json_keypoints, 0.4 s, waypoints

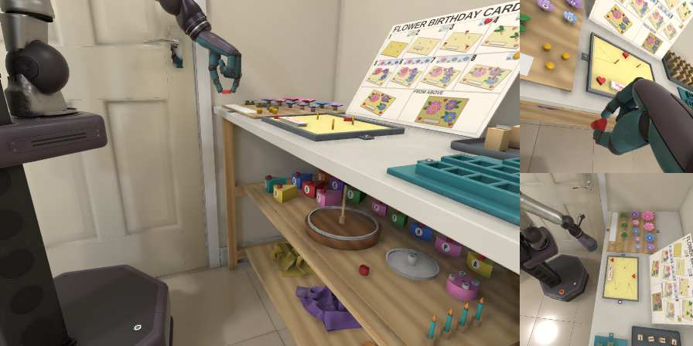R 360 -301 872, 1 0 -100, 50 -87 0, 10, tips 15 28 125, 15 63 126, 6 44 71, -10 41 63, -21 40 57. Base. Camera -286 -797 901, 81 50 -31, 52 -85 0
{"arm": {"points": [359.3, -300.8, 992.1, 352.6, -287.9, 872.1, 367.6, -313.7, 872.2], "thumb": [15.3, 28.4, 124.6], "index": [15.2, 62.5, 125.7], "middle": [6.4, 44.0, 70.7], "ring": [-9.5, 41.1, 63.0], "little": [-21.2, 40.0, 56.9]}, "base": [0.0, 0.0, 0.000]}

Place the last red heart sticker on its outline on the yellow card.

{"arm": {"points": [360.6, -302.4, 991.4, 356.2, -293.5, 871.4, 366.2, -310.8, 871.4], "thumb": [15.7, 32.3, 123.7], "index": [15.3, 59.1, 124.8], "middle": [6.3, 43.7, 70.9], "ring": [-9.6, 41.2, 62.9], "little": [-21.0, 40.0, 56.7]}, "base": [52.5, -81.0, 0.000]}
